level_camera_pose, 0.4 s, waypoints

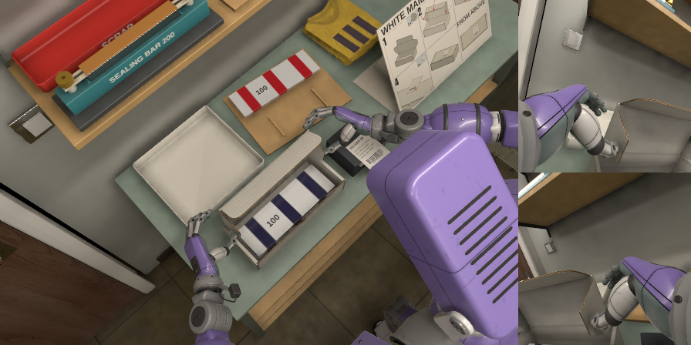R 66 1038 540, -80 49 -34, -53 -33 78, 62, tips 15 8 125, 21 85 125, 4 85 125, -12 85 122. L -173 1038 315, 38 49 78, 75 33 -57, 62, tips 15 -8 124, 21 -85 125, 4 -85 125, -12 -85 122. Base. Camera 1199, -7 92 40, 100 8 0
R517760385420549466447467578062t500500500i500500500m500500500r500500500 L457759329538549578575533443062t500500500i500500500m500500500r500500500 B500500500

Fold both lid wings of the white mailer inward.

R515758383431556455429458557063t501500500i499500500 L459758330549556567553543427063t501501501i499500500
